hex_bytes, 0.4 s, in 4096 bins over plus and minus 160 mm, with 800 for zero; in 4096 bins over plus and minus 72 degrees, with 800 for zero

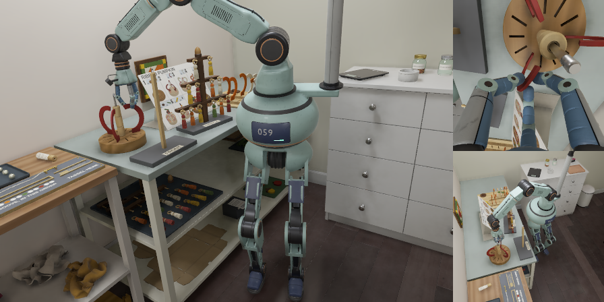R -432 359 1378, 4 100 -4, -54 6 84, 14, tips 0 -15 147, 13 8 146, -12 7 146. Base. Camera 1283, -3 40 92, 100 7 0

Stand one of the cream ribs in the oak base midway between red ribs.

72983A5C0800800800CA98007958018558338007A582F80E800800800
